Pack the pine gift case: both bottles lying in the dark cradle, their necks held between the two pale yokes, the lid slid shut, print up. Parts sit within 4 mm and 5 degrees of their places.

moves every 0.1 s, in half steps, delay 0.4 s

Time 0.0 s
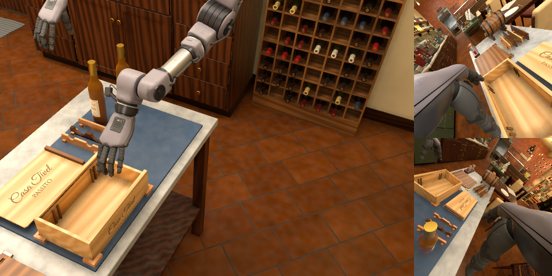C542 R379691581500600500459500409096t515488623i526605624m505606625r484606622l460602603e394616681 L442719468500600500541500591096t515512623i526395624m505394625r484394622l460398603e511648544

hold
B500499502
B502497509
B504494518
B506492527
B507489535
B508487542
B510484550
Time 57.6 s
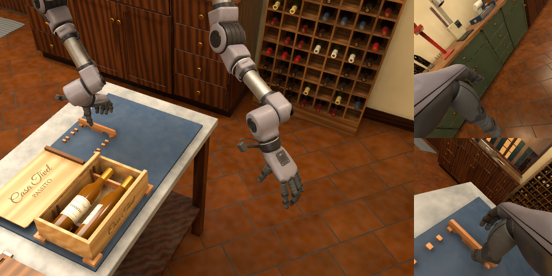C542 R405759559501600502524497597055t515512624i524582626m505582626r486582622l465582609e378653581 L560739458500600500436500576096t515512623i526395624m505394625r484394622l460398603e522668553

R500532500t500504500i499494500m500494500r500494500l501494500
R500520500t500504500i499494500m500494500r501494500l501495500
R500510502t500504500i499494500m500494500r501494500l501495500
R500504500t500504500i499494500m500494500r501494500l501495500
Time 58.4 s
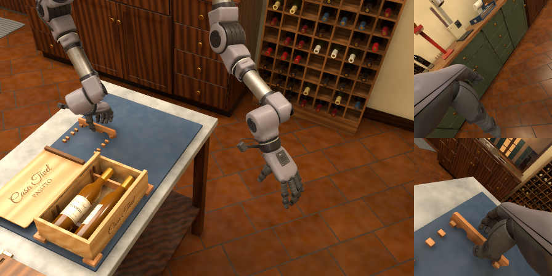C542 R405769560501600502524497597031t515522624i522568626m505568626r487568622l467568609e381658578 L560739458500600500436500576096t515512623i526395624m505394625r484394622l460398603e522668553

Rt500505500i499493499m500494499r501494500l501496500
Rt500505500i499493499m500494499l501496500
Rt500505500i499494500m500495500r500495500l501496500
Rt500505500m500496500r501494500l501496500
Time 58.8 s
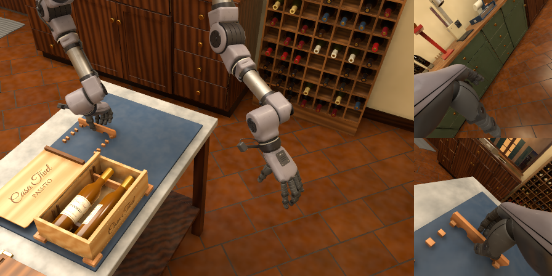C542 R405769560501600502524497597021t515526624i522562626m505561626r488562621l468564609e381658577 L560739458500600500436500576096t515512623i526395624m505394625r484394622l460398603e522668553

Rt500505500i500495500m500495500l501496500
Rt500505500i500498499m500495500r500496500l501496500
Rt500505498i500495498m500500499r500495500l501494500
Rt501511497i499492497m500500499l501493500
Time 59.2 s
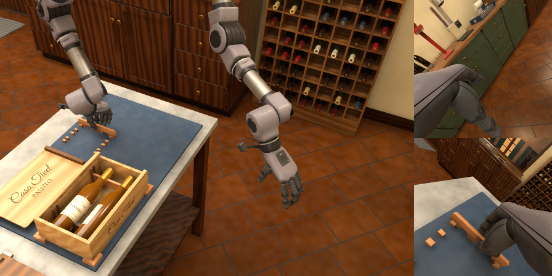C542 R405769560501600502524497597008t515531624i521554626m505555625r489555622l470558609e381658577 L560739458500600500436500576096t515512623i526395624m505394625r484394622l460398603e522668553

R500500500t502517494i499489496m500498498
hold
Rt502517494i499487495m500496498r500496498l500498500
hold
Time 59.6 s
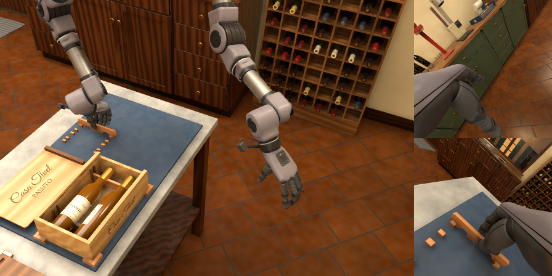C542 R405769560501600502524497597004t515534624i521554626m505553625r489550622l471551609e381658577 L560739458500600500436500576096t515512623i526395624m505394625r484394622l460398603e522668553

hold
Rm500497499
hold
R500500502
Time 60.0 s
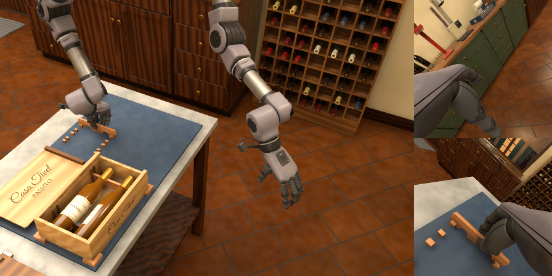C542 R405769560501600502524497597003t515534624i521553626m505552624r489549622l472548609e381658577 L560739458500600500436500576096t515512623i526395624m505394625r484394622l460398603e522668553

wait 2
R500498500
R502492500
R502482498
R505466490
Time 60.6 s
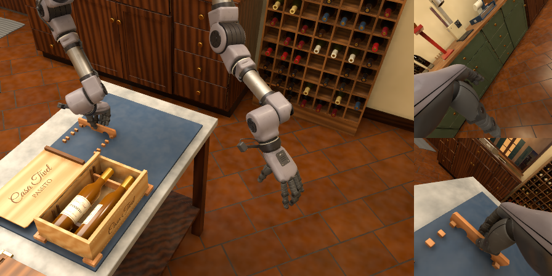C542 R405769560501600502524497597003t515534624i521553626m505552625r489549622l472548609e381658578 L560739458500600500435500576096t515512623i526395624m505394625r484394622l460398603e522668553

R508452481
R516444463
R526440448
R531440431
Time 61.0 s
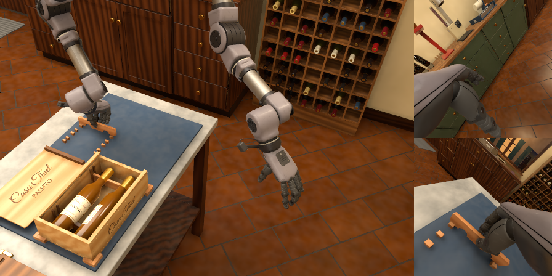C542 R405764559501600502524497597003t515534624i521553626m505552625r489549622l472548609e380656579 L560739458500600500436500576096t515512623i526395624m505394625r484394622l460398603e522668553

R537446419
R539454412
R540462408498502500500
R538470405
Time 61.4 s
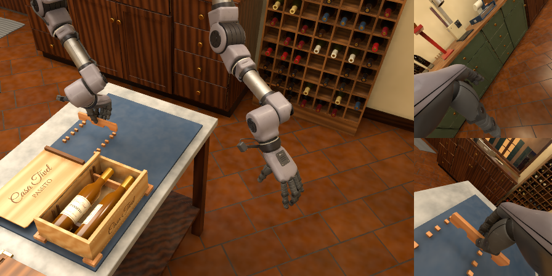C542 R411750546501600502524498597003t515534624i521553626m505552625r489549622l472548609e376655577 L560739458500600500435500576096t515512623i526395624m505394625r484394622l460398603e522668553

R538476403
R538482401
R538490401
R536498403498498500500
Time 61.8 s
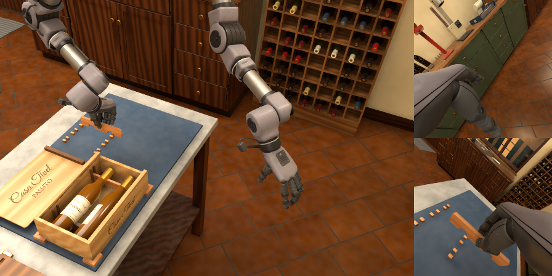C542 R420742526501600501525499597003t515534624i521553626m505552625r489549622l472548609e373663561 L560739458500600500435500576096t515512623i526395624m505394625r484394622l460398603e522668553

R536502401
R534506407
R529512417
R523514436498500500500
